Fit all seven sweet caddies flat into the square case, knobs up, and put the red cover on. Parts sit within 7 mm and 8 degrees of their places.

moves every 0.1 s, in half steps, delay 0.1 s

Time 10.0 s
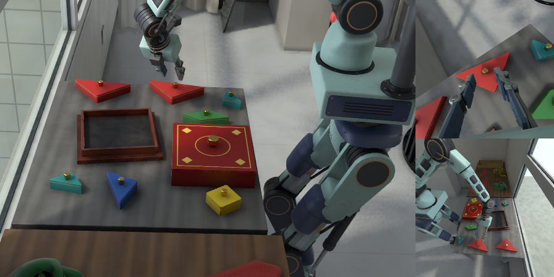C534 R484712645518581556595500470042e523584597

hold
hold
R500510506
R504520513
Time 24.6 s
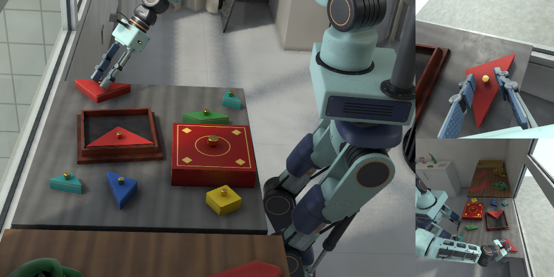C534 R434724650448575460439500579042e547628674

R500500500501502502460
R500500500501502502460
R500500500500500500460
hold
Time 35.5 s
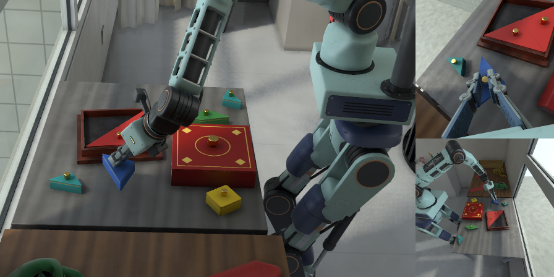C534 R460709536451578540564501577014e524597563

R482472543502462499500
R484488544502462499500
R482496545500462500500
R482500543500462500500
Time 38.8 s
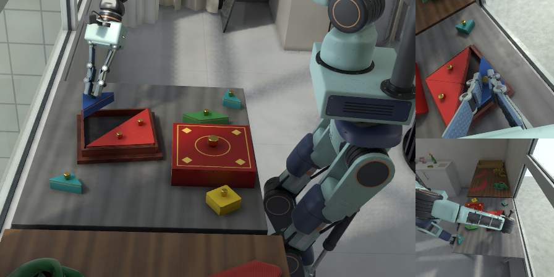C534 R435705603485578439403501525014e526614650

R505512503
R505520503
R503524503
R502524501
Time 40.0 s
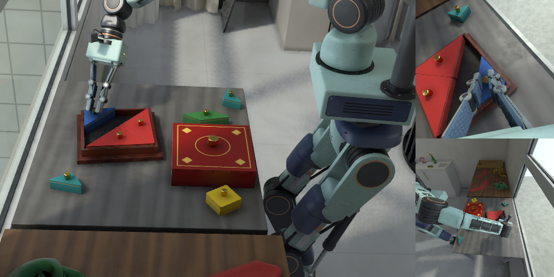C534 R436719604485578440403500525014e524623651

hold
hold
R500500500500500500519
hold
hold
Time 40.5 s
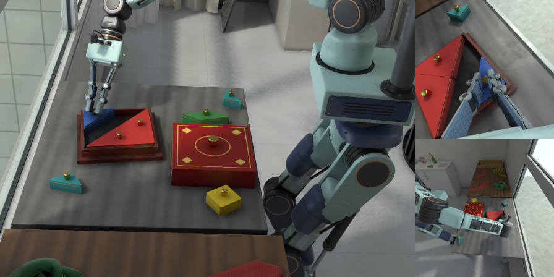C534 R435719604485578439403500525014e524623651

hold
hold
hold
R500498500
R500494500
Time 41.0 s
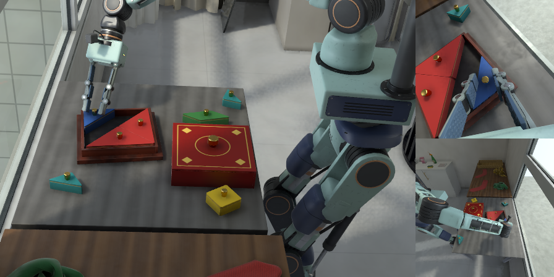C534 R435719604485578440403500525033e524623651

R500486500
R500468500
R502454501500500500509
R514460504500502500500
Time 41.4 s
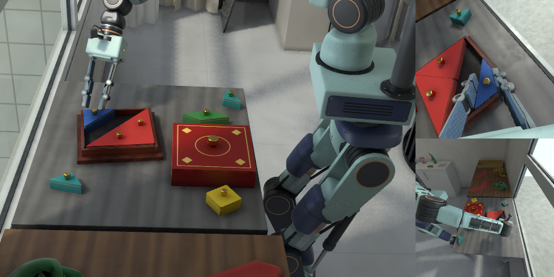C534 R435714604484578440403500525033e525621651

R530476508500506500500
R557488514500510500500
R581496519502514499500
R595500524501516498500
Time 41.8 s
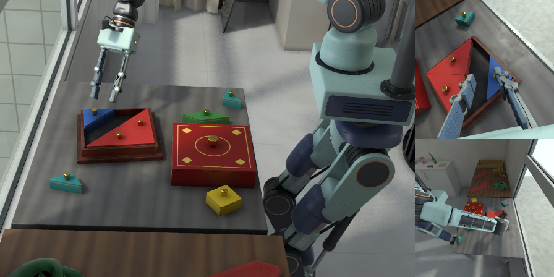C534 R445709606481578441405500531042e531611656

R599500522501516498500e573448543
R599500522501514498500
R601500522501514498500
R601500522501516498500
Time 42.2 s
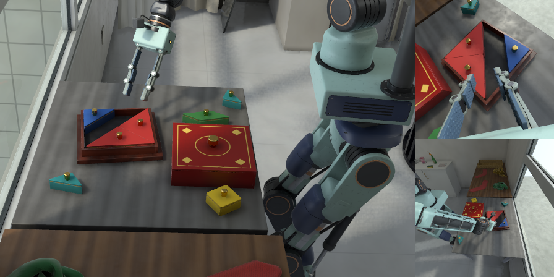C534 R466709612474579445410500543042e547598665

R601502522501516498500
R599502522501514498500
R599500522501516498500
R599500522501516498500
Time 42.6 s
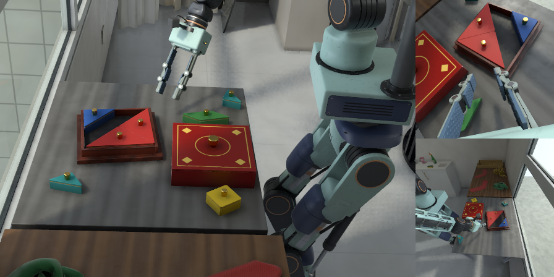C534 R488710617467580450416499554042e564589669

R599504522501516498500
R595508524501514498500
R590510521501514498500
R567508515501510498500
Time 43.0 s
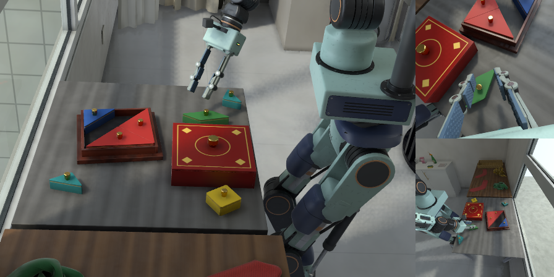C534 R509710622462581456423499564042e583583672

R540506509501506498500
R516504504
R504502501499500498500
hold
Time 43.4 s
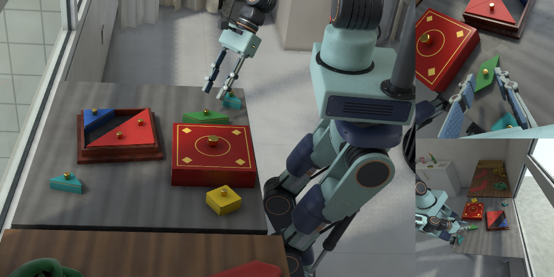C534 R517712623461582458426500567042e592582672

hold
R494510495
R491520490
R485532486
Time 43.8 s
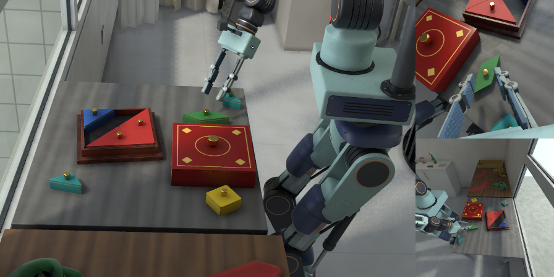C534 R517713623461582457426500567042e591583673

R484538482
R485534484
R488528487
R491518490
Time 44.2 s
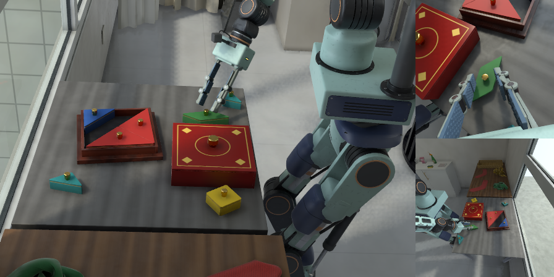C534 R513721619461582457426500567042e583590676

R494512495
R499506496
R499504496
hold
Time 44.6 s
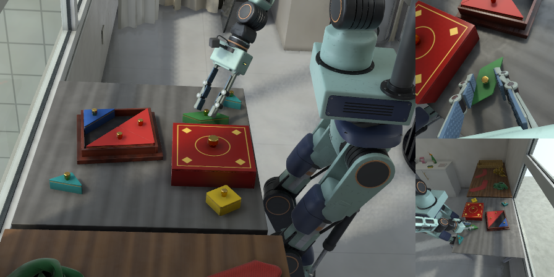C534 R512723618461582457426500567042e580593677

hold
R500500500499500498460
R500500500499500498460
R500500500500500500461
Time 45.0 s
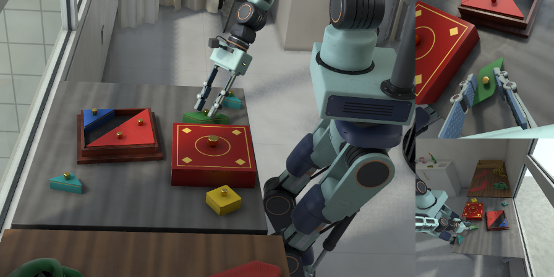C534 R512723618462582457426501567034e579593677

R501500502
hold
hold
hold
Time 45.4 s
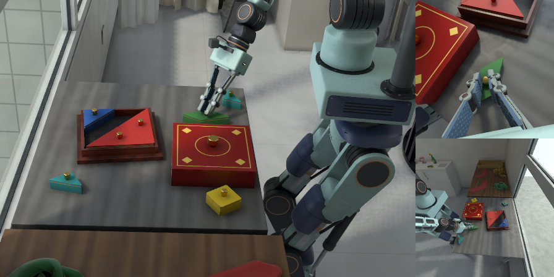C534 R512723618462582457426501567014e579593677

hold
R500490500
R498478499
R493460496500506500500
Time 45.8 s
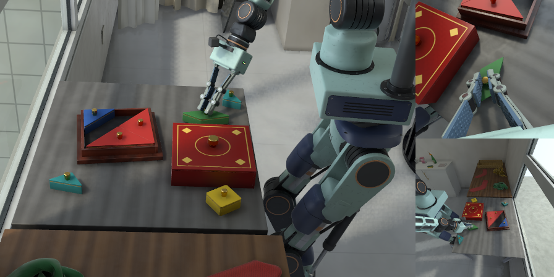C534 R512721618462582457426500567014e580591676

R484444490500512500500
R466436483500522500500
R451438477500532500500
R446456473500536500500e466460458
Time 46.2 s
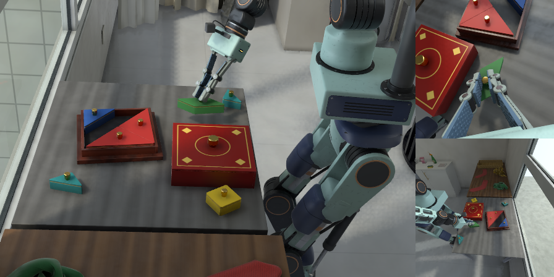C534 R507709615457582463436500576014e580582670

R444472473499538502500e451476463
R441486472499538502500e440490466
R442496474500538500500e431500466
R442500474500538500500e426502462
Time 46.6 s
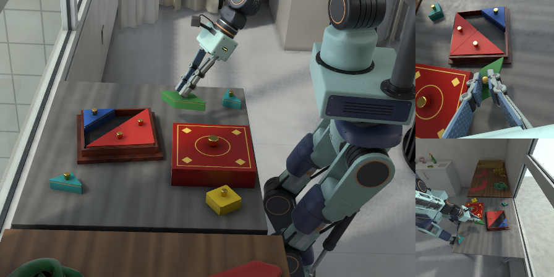C534 R492704608447582479463500593014e566575659

R439500472500540500500e424504456
R442500474500538500500e429506451
R442498474501538502500
R444498473501538502500
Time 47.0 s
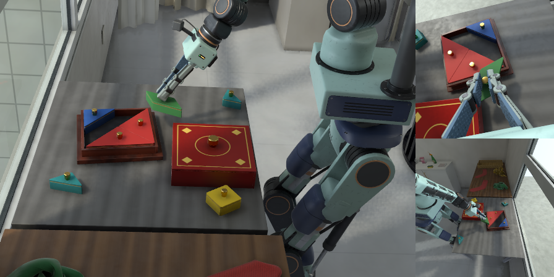C534 R481704603443582493489501599014e553576651

R444500473500538500500
R444500473500538500500
R443498471500538500500
R443498471500538500500
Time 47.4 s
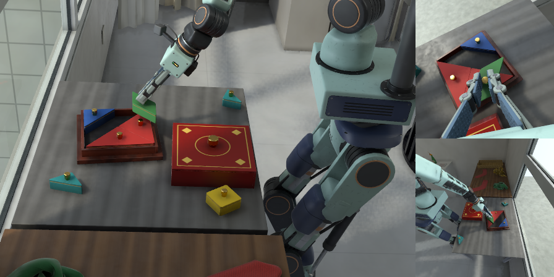C534 R468704597444582510519500598014e539579639

R444498473501538502500
R444498473501538502500
R443500471501538502500
R443500471500538500500
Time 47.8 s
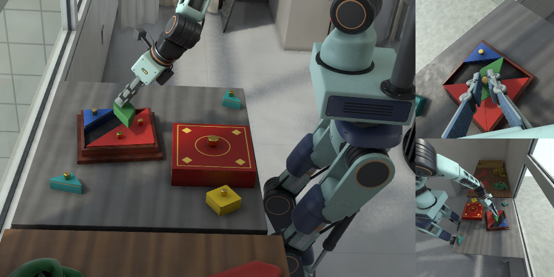C534 R455704591449582527547500588014e528585626

R443500471500538500500e456550451
R446502473501536502500
R448504474501534502500
R463502482501524502500
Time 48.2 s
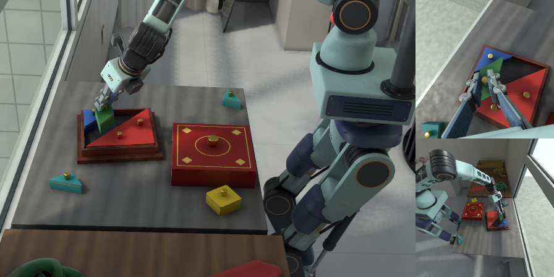C534 R443705584460582540570499571014e518596614

R478502490499514502500
R489500497499506502500
R496498499
hold
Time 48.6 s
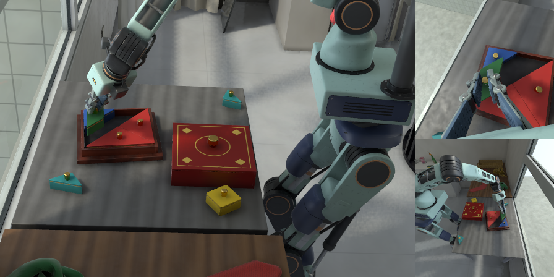C534 R439706582464582544577500564014e514602608

hold
R498504501501498502500
R496510501
R498518499499498502500
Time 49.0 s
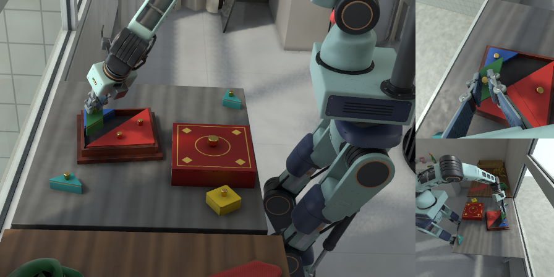C534 R438706582462581544576500564014e514602608

R498520499498498501500
R498522501500498500500
R498522501
R500526500
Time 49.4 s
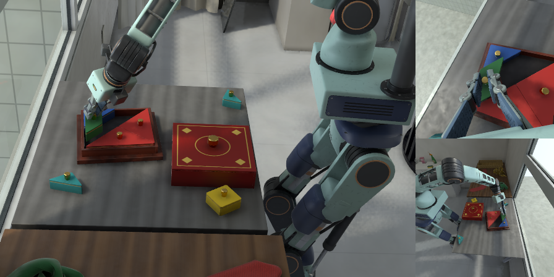C534 R438711582462582543576501565014e513604608

R499528498
R496528495
R495526491
R496518493
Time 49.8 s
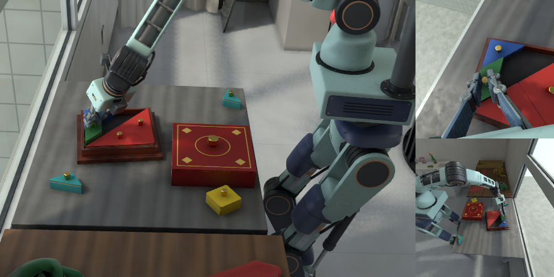C534 R437717581462582543576501565014e511610606

R499512498
R500506500
hold
hold
R500500500498500501519
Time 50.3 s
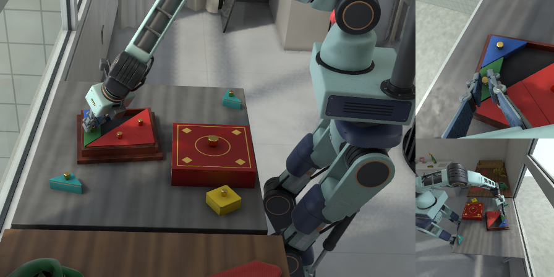C534 R437719581461581543576501565014e511611605

hold
R500500500500500500500
hold
hold
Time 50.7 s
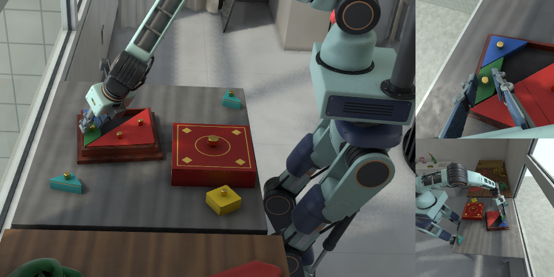C534 R437719581461582543576502565033e511611605

hold
R500496500
R500488500
R506476505500502500500
R516460510500504500500
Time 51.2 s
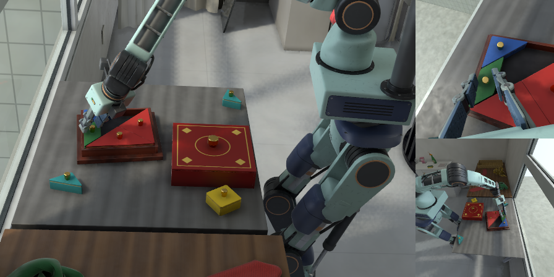C534 R437718581461582543576501565033e511610605

R534458521500510500509e516462524
R557470535500516500500e517462530
R570484546502522499500e517466530
R577494548501524498500
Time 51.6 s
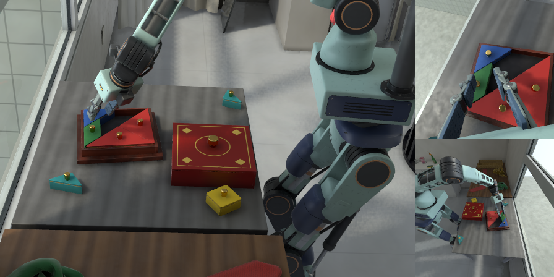C534 R446710587465582546581502558042e515600612

R580500551499524498500
R580500551499524498500
R580500551501524498500
R577500548501524498500
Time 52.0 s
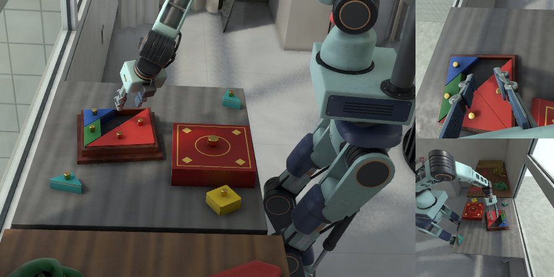C534 R464709598474582551590502543042e519593618

R580500549501524498500
R580500549502524499500e519482530
R580502549500524500500
R577500548499524498500
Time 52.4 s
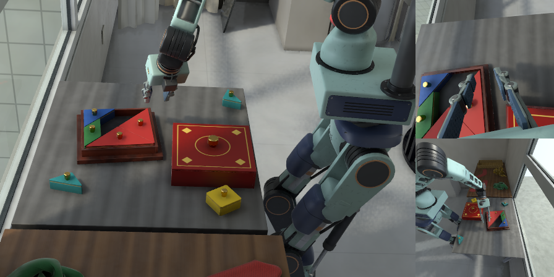C534 R479709607482582555596501529042e523590622

R579500547501524498500
R580500549501524498500
R578500550499524498500e526484530
R580500549499524498500e527484534
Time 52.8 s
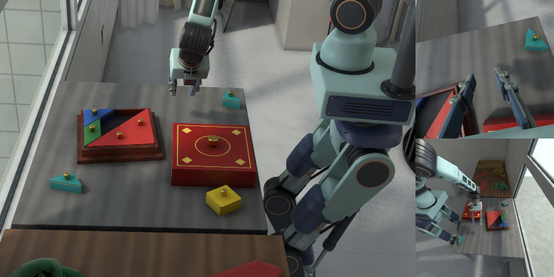C534 R498709619494582557600501509042e530583630

R573500543499522498500e525486528
R561500536501518498500
R554504532501516498500e516474485
R554506532501516498500e514444414
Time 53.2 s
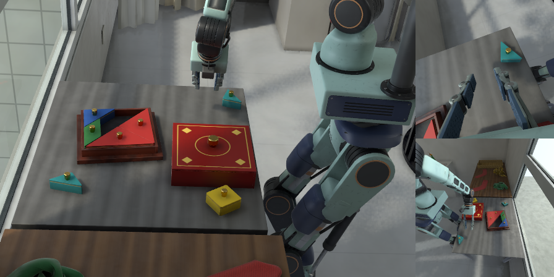C534 R512710628502582557600500495042e534581634

R555506531500516500500e513434371
R551504531500516500500e512452379
R542502527500514500500e507474414
R529502519500510500500e503488447
